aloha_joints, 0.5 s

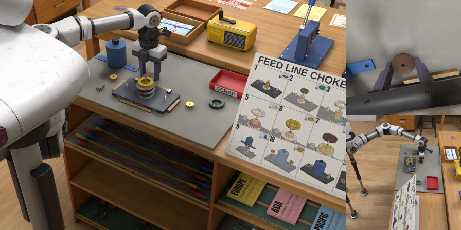R joints -52 96 96 74 82 85 -28, 838 161 25, 1 0 -100, 11 -99 0, 47. Torso joints 476. Base. Camera -223 -704 929, 64 46 -62, 59 -80 2
[-0.906, 1.679, 1.681, 1.291, 1.438, 1.488, -0.482, 0.43, 0.476, 0.000, 0.000, 0.000]

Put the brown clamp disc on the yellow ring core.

[-0.910, 1.746, 1.633, 1.289, 1.387, 1.553, -0.480, 0.31, 0.476, 0.000, 0.000, 0.000]
